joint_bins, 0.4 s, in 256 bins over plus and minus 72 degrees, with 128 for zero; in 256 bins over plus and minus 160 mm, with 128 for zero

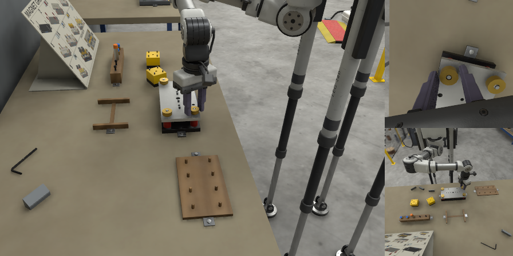R joints 29 101 -89 123 -81 85 156, 578 221 69, 0 0 -100, 89 46 0, 33. Torso joints 621. Base. Camera 688 1062 608, -10 -81 -58, -99 11 2

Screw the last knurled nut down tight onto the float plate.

128 127 129 128 128 129 110 81 128 128 128 128
